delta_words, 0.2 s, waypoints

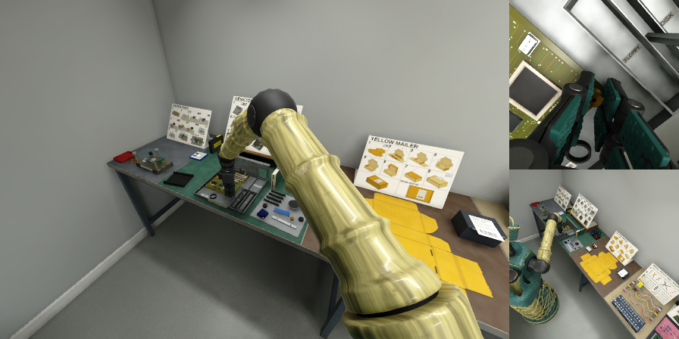R -133 683 763, -1 100 0, -3 0 -100, 13. Base. Head -10 35. Camera 727, 0 57 82, 100 0 0

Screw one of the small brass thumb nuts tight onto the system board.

R left 1 up 1 near 1 cw 1 close 13 B500500500 E501500
